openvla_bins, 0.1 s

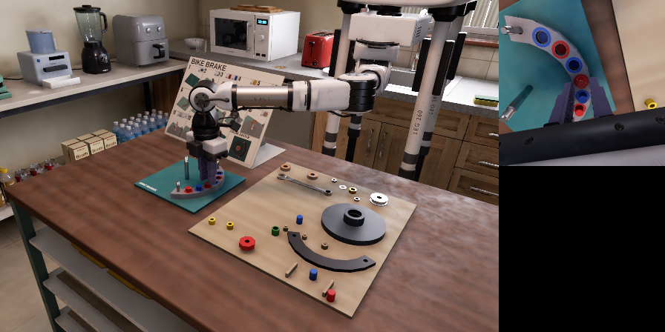R -111 31 971, -2 89 46, 71 33 -61, 23. Base. Camera 536, 2 -89 -46

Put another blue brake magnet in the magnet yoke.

136 128 124 128 128 128 63 128 128 128
